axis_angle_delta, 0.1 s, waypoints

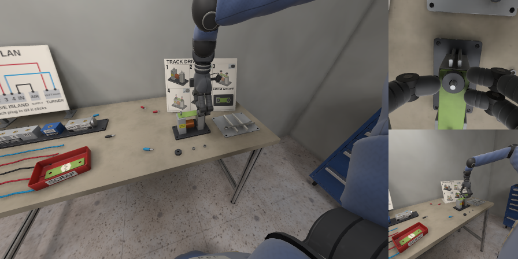R 635 -178 111, 6 1 -100, -100 -6 -6, 29, tips 0 -27 159, 15 25 160, -15 25 160. Base. Head -14 40. Camera 137 -25 433, 74 -18 -65, -24 -97 0

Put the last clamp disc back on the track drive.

position: -0.8 0.8 3.0; rotation: 0.57 0.82 0.07 0.2; gripper: 3.0; thumb: 0.0 0.0 0.0; index: 0.0 0.0 0.0; middle: 0.0 0.0 0.0
base: 0.0 0.0 0.0
head: 0.6 0.0
